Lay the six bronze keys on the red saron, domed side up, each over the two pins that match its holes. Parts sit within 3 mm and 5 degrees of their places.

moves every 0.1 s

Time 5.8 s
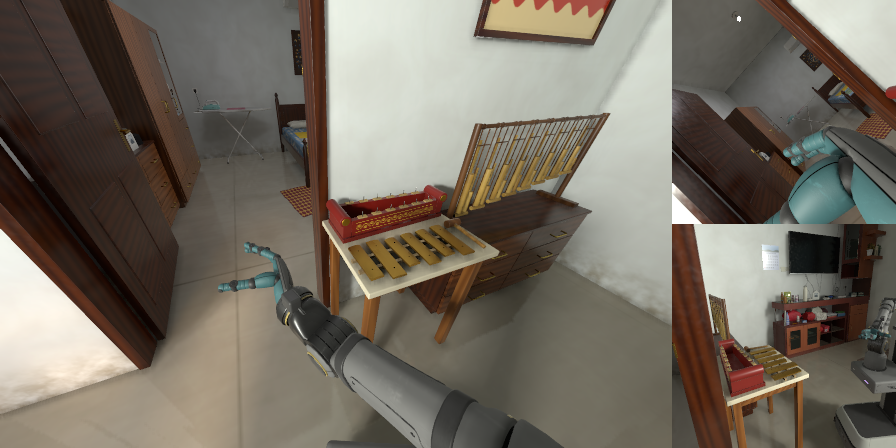C532 R458569326401488508509495599081t513490603i518589604m503590605e552553242

R501500501
R501498501
R501494501e500495500
R501488501e500488500
R501482501e500481500
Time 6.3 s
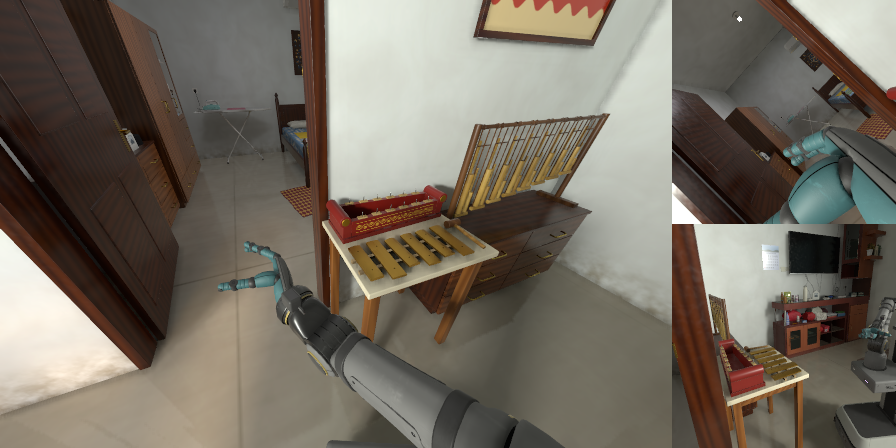C532 R458569326401489508509495599081t513490603i518589604m503590605e552553242

R501476501e500477500
R501470501e501475499
R501468500e501474498
R501468500e501474499
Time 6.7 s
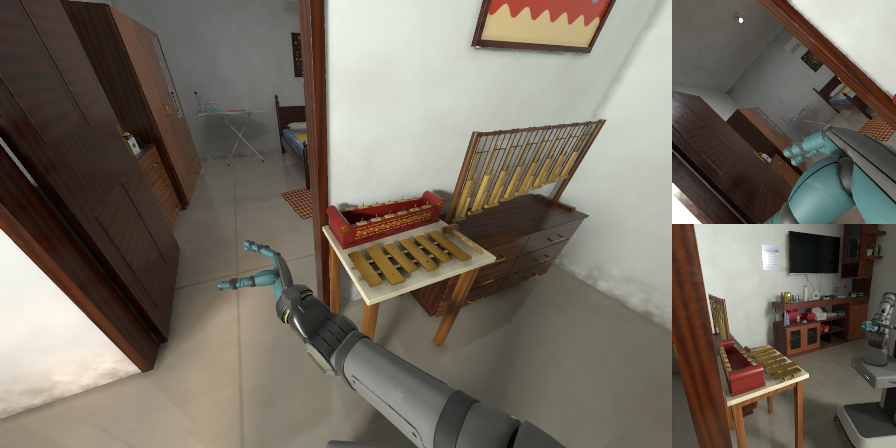C532 R458568326401489508509495599081t513490603i518589604m503590605e552553242

R501471501e501474500
R501474501e500474501
R501474501e499474501
R500474501e499473500
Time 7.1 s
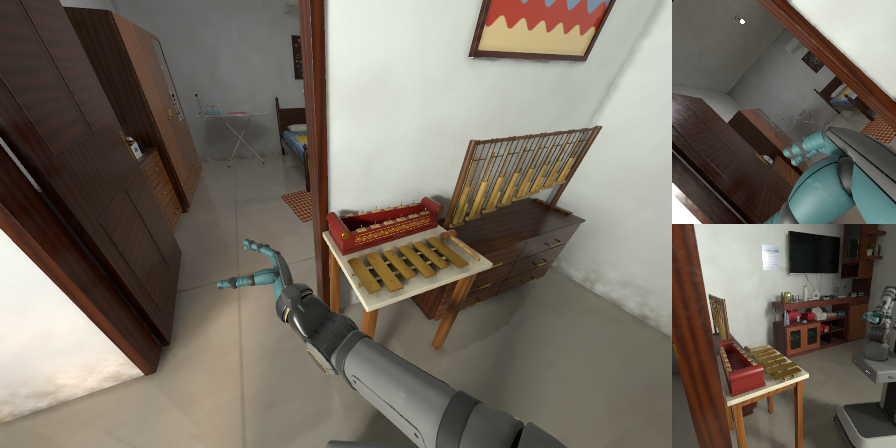C532 R458568326401489508509495599081t513490603i518589604m503590605e553553242

R500474501e499473500
R501473501e500473500
R501473501e500473500
R501472501e501473500
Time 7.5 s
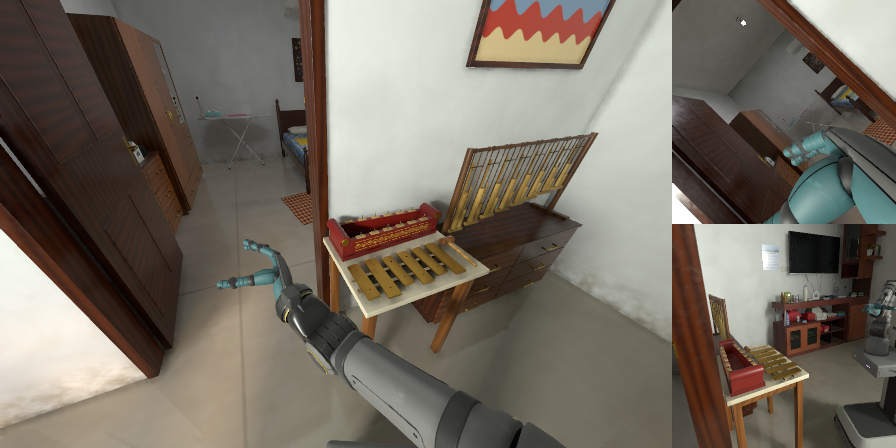C532 R458568326401489508509495599081t513490603i518589604m503590605e553553242

R501473501e500474500
R501475501e500474500
R501474501e500474500
R501475501e500474500
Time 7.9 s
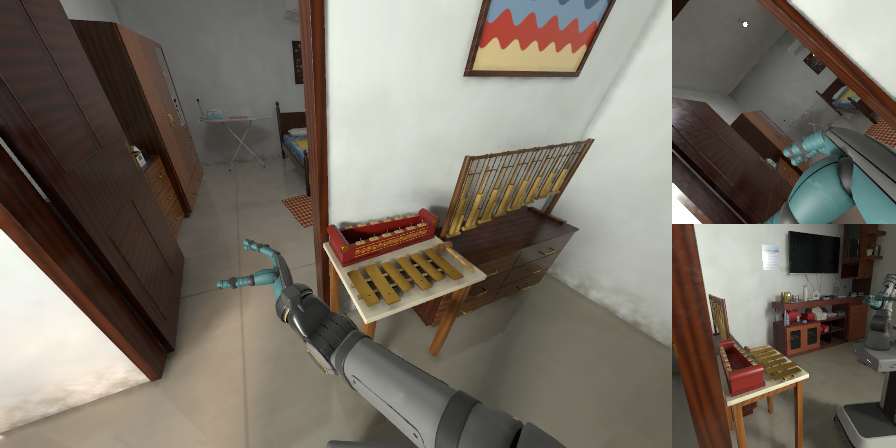C532 R458568326401489508509495599081t513490603i518589604m503590605e553553242

R501474501e500474500
R501474501e500474500
R501474501e500474500
R501476501e500474500
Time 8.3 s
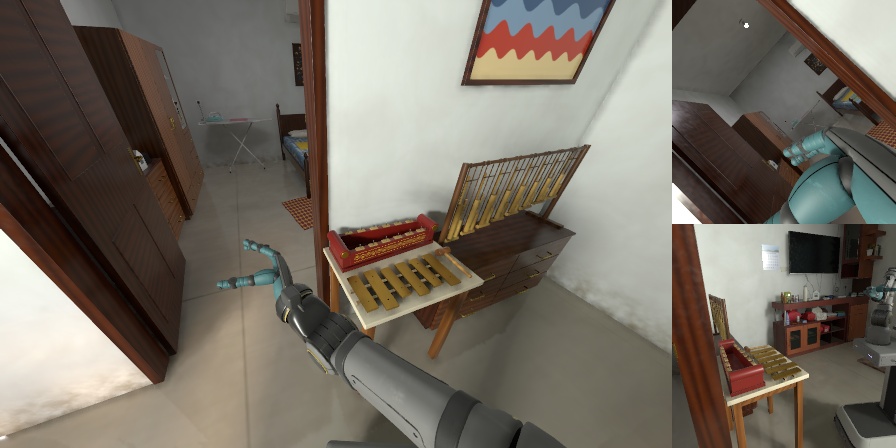C532 R458568326401489508509495599081t513490603i518589604m503590605e553553242

R501480501e499474501
R501486501e498479502
R501492501
hold
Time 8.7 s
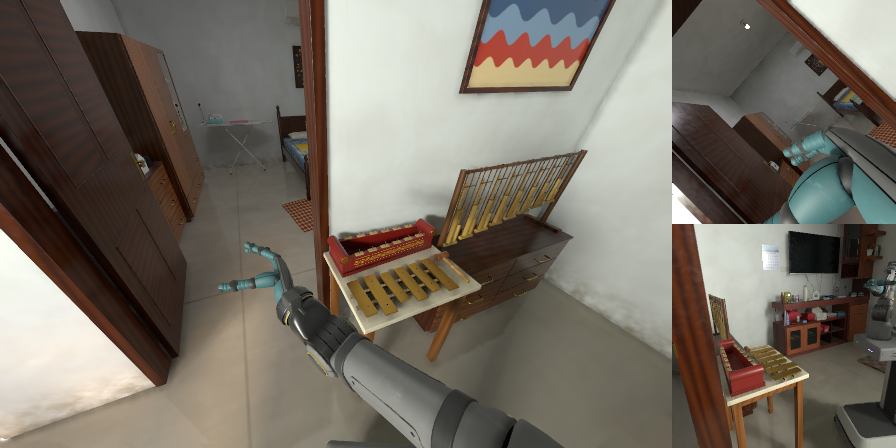C532 R458570326401489508509495599081t513490603i518589604m503590605e552553242

hold
hold
hold
B502499501
B506494505
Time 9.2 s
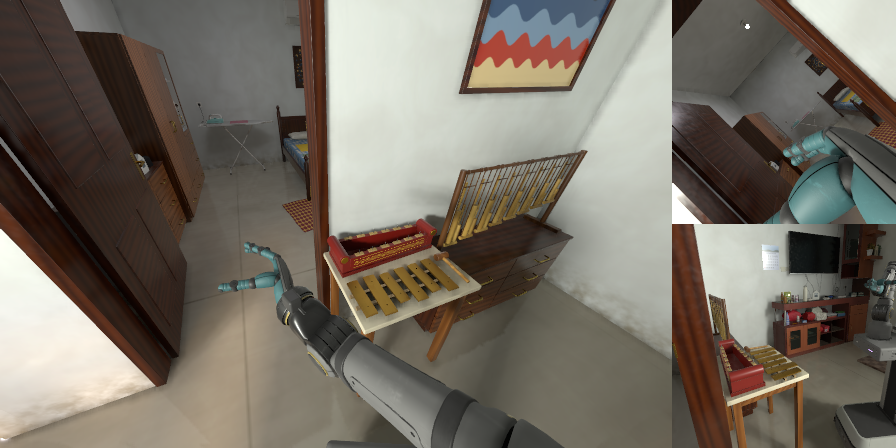C532 R458569326401489508509495599081t513490603i518589604m503590605e552553242

B514488510
B522482516
B530476521
B536470525
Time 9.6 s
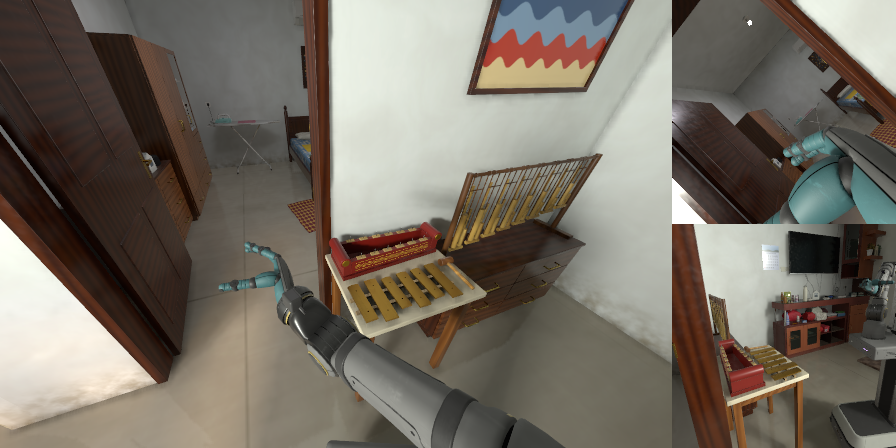C532 R458569326401489508509495599081t513490603i518589604m503590605e553553243

B542465529
B547462534
B552459537
B555456539
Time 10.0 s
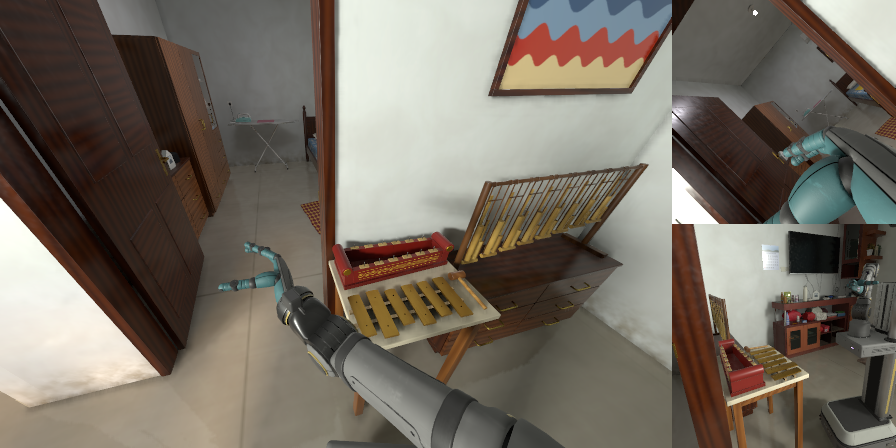C532 R458569326401489508509495599081t513490603i518589604m503590605e552553243

B557454540
B558453541
B558454541
B557455540
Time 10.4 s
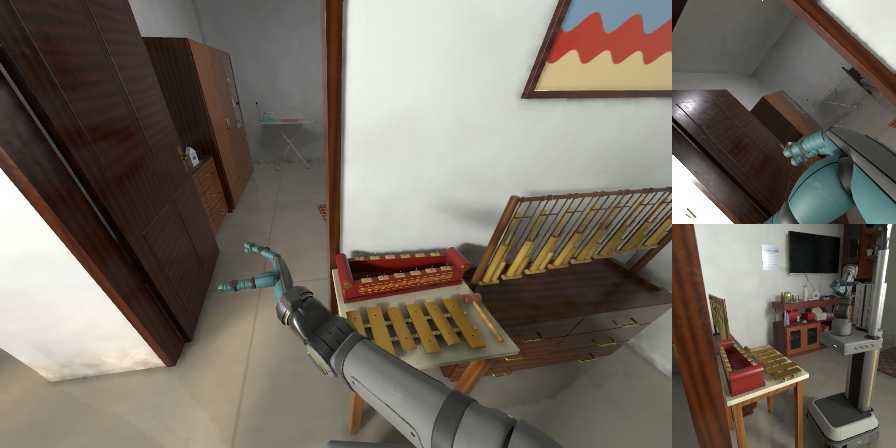C532 R458569326401488508509495599081t513490603i518589604m503590605e552553242

R500500501 B554457538
B550459535
B545463532
B540467528
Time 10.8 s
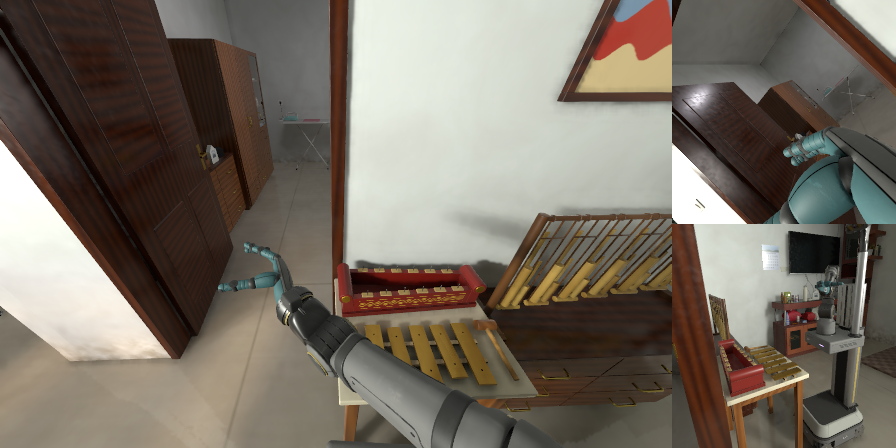C532 R458569326401488508509495599081t513490603i518589604m503590605e552553242

B534473524
B527478519
B519484514
B511491508
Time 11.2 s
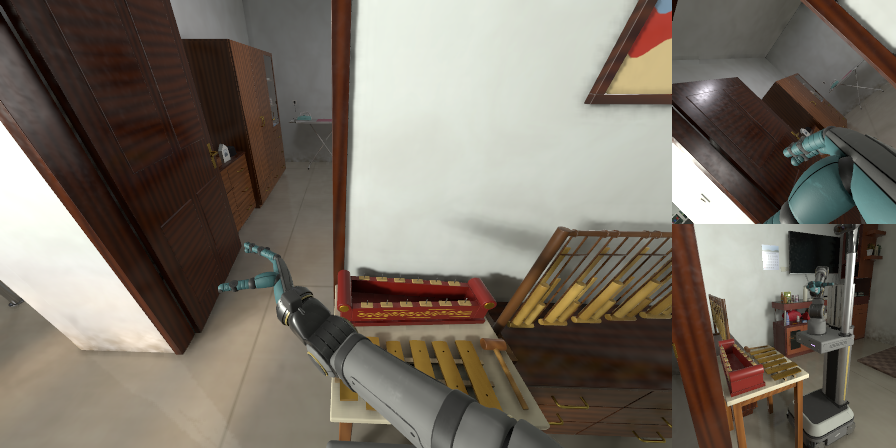C533 R458569326401488508509495599081t513490603i518589604m503590605e552553242

hold
hold
hold
hold
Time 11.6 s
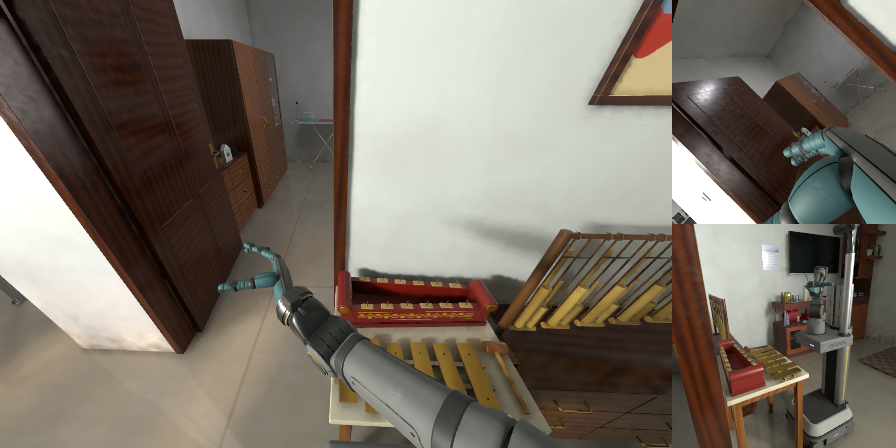C532 R458569326401489508509495599081t513490603i518589604m503590605e552553242

hold
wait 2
R502502504499501500500
R506510514498505499500
R514524530496511498500
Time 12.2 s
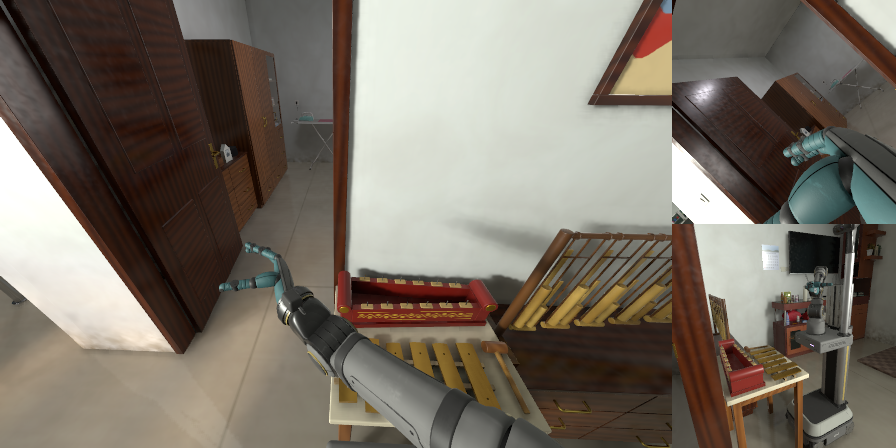C532 R459570327401489510510496599081t513490603i518589604m503590605e552553243

R525541549492518496500
R540560564489526494500
R559579573485534490500
R579598573481541486500
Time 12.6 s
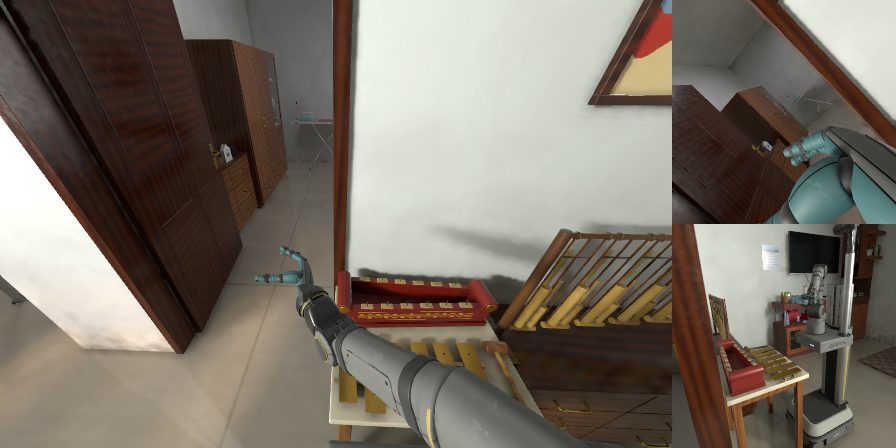C532 R470588347407498536536505593081t513490603i518589604m503590605e544550252

R599615563476546482500
R616627544471548478500
R625632518466548475500e492513568
R625628489461545473500e500518566
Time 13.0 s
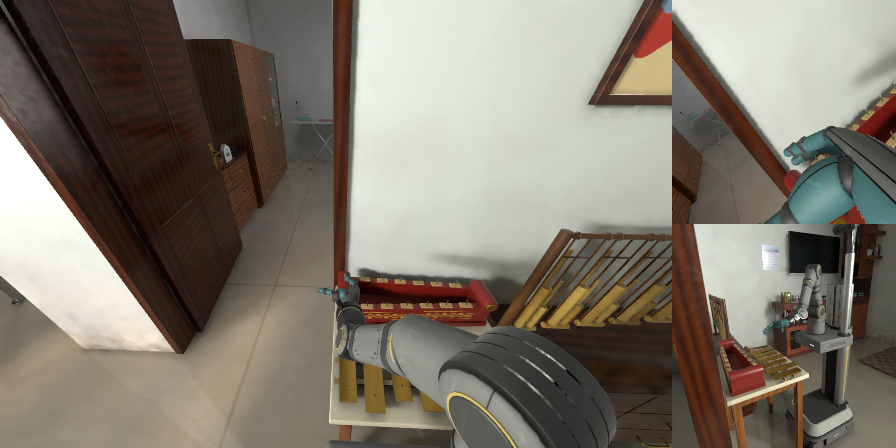C532 R507630366441533573580514558081t513490603i518589604m503590605e538552273

R615617463459541475500e507522561
R598600445459535478500e511523552
R577580438462529483500e512523542
R555558443468522488500e512519532
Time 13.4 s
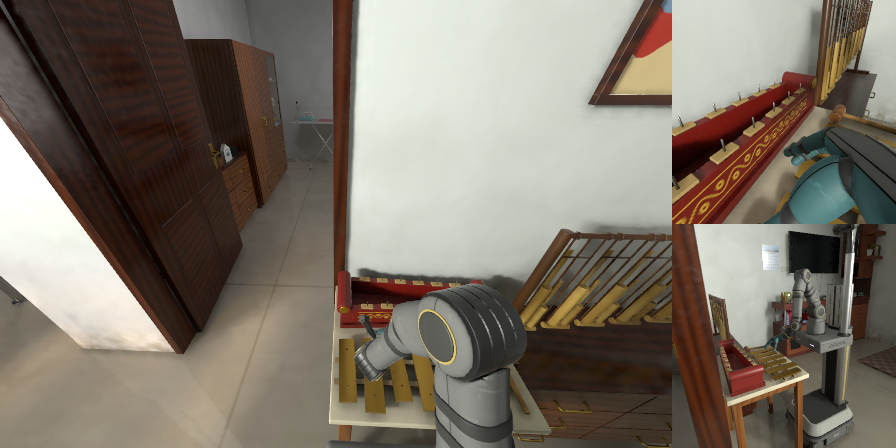C532 R543667351487576563599505514081t513490603i518589604m503590605e541560292

R535537457477515493500
R518520475487508496500
R508508489494503498500
hold
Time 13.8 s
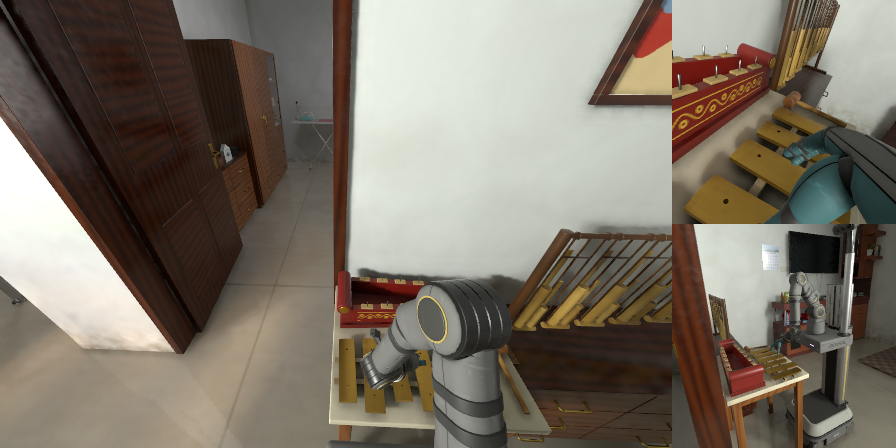C532 R553678339500588548600500500081t513490603i518589604m503590605e543563298

hold
hold
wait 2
R500508501498500500500t500504501i500497501m500496500
R500518502496500500500t500509501i500491501m500490500
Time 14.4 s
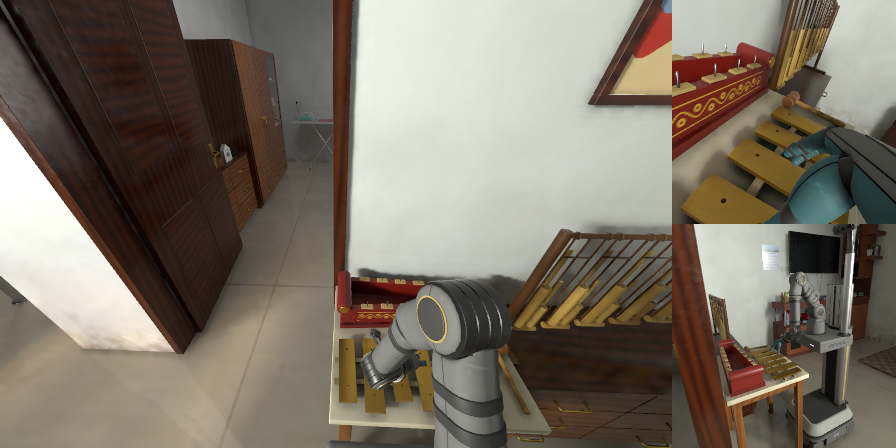C532 R553678339500588547600500500081t513490604i518588604m503589605e543564298

R500531503492500500500t500511501i500489501m500488500
R500538504489500500500t500506500i500495500m500495500
R500537503491500500500t500504500i500496500m500495500
R500532502t500504500i500498500m500498500
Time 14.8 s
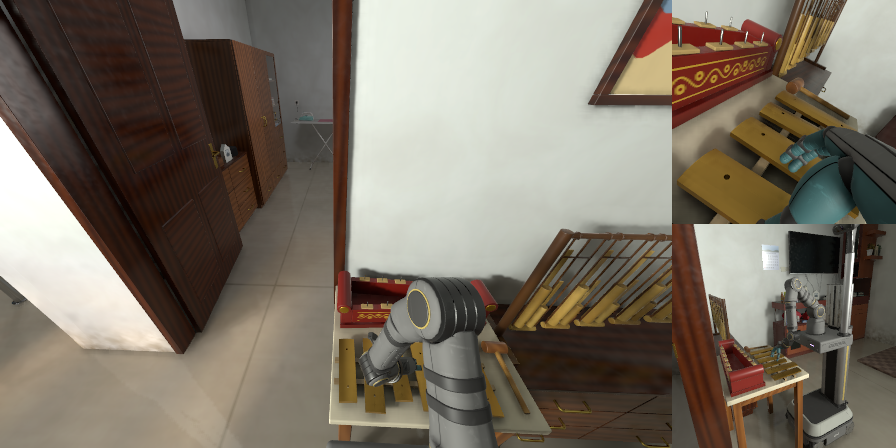C532 R553690340501593537600499500066t513500605i518579606m503579605e543572307

R501524500498500500500t500515501i500490501m500494500
R501517500t500501500i500501500m500499500
R501510500t500510500i500494500m500496500
Rt500494499i500503499m500501500
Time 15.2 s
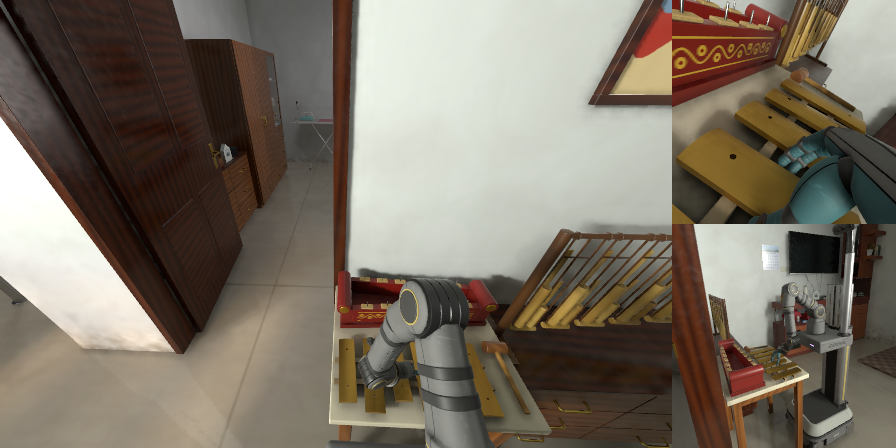C532 R553697340501593536600499500054t513508605i518574606m504575605e542578312

hold
hold
Ri500501500
Rt500503500i500497500m500497500
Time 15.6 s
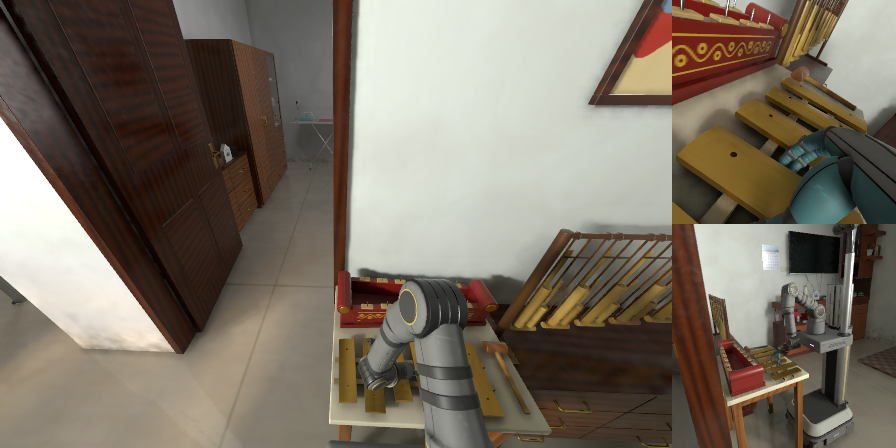C532 R553697340501593536600499500060t513503604i518576605m504575605e542579312

Rt500506500i500495500m500495500
Rt500506500i500495500m500495500
Rt500505500i500495500m500495500
Rt500505500i500495500m500495500
R500500501t500501500i500499500m500499500
Rt501514499i500492499m500496499
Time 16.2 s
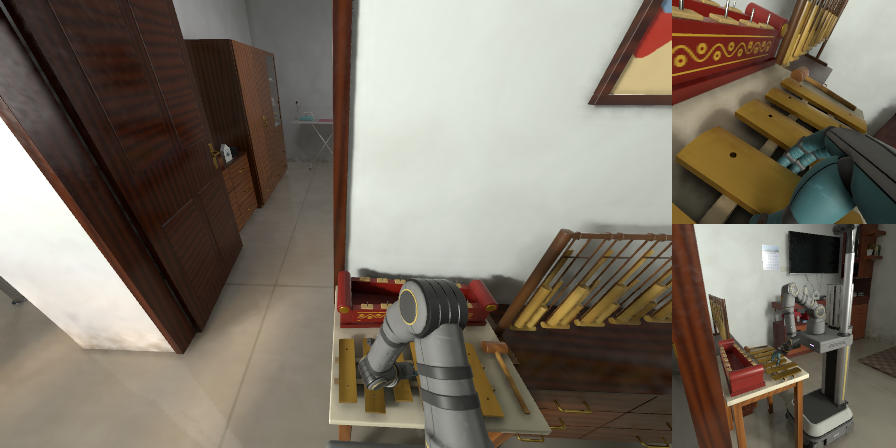C532 R553697340501593536600499500049t513509604i518570605m504570606e542579312

Rt502527495i500483498m500491498
R500498501t503537489i499476495m500487497
R501491500t503535489
R501481500t503536488i499474494m500485496
R501462500
